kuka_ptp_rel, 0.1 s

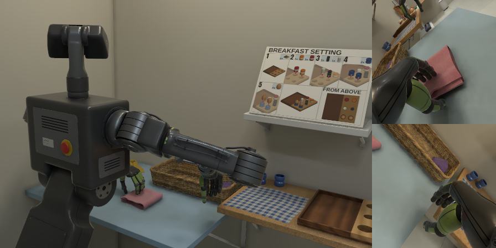R joints 53 69 -77 125 37 -53 53, 421 -233 123, 1 1 -100, 96 28 1, 45, tips 15 16 124, 21 77 125, 4 77 125, -12 77 121, -28 79 109. L joints 65 50 -100 82 137 -41 -92, 443 169 31, 2 -20 -98, -5 98 -21, 55, tips 15 -12 125, 21 -82 125, 4 -82 125, -13 -82 122, -27 -84 109. Torso joints 474. Base. Camera -708 -872 707, 81 53 -23, 55 -83 2

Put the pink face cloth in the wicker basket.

R: GRIP(45.4)
L: PTP_REL {A1 -0.15, A2 -0.21, A3 0.08, A4 -0.30, A5 0.02, A6 -0.24, A7 -0.25}
L: GRIP(55.5)
